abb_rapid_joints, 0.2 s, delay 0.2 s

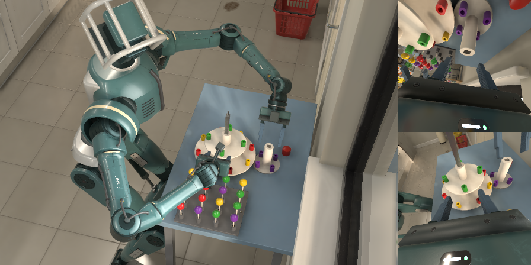R joints 49 60 -62 120 -70 45 -49, 383 -73 142, 4 86 -50, 100 -5 0, 61. L joints 87 32 -96 75 -56 58 -60, 549 55 132, -2 -64 -77, 100 -3 0, 61. Torso joints 333. Base. Camera 579 -1319 1577, -15 68 -72, 97 23 2
T_ROB_R: MoveAbsJ [49.1,59.7,-62.2,119.9,-70.1,44.6,-49.3], vmax, fine, tool0;
T_ROB_R: g_MoveTo 61.3;
T_ROB_L: MoveAbsJ [87.0,32.3,-95.6,75.3,-56.2,58.4,-60.4], vmax, fine, tool0;
T_ROB_L: g_MoveTo 61.4;
Set_torso [332.7];
Set_base [0.0,0.0,0.0];

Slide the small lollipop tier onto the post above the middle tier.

T_ROB_L: MoveAbsJ [83.4,31.2,-98.0,73.3,-55.7,54.4,-64.6], vmax, fine, tool0;
T_ROB_L: g_MoveTo 47.4;
Set_base [-0.2,0.2,0.0];
